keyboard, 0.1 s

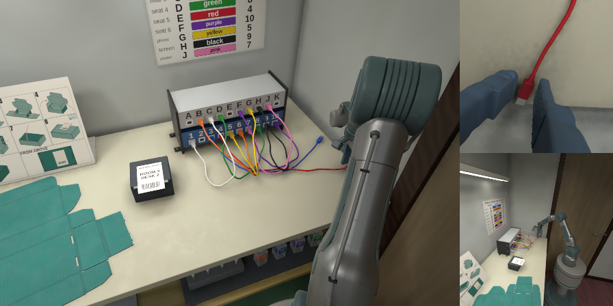R 376 693 723, 8 99 15, -19 -13 97, 23. Base. Camera 724, -1 67 75, 100 2 0

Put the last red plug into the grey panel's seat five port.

> d1 f4
